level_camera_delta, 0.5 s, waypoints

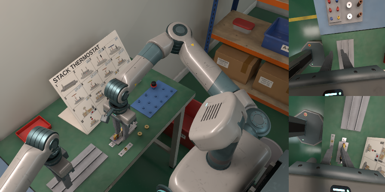R -102 946 643, 0 100 0, -78 0 62, 32. L -289 909 418, 1 100 0, -80 1 60, 33. Base. Camera 1026, -1 74 67, 100 1 0

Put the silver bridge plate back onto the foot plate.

R512550471500502499500 L500500500 B500500500
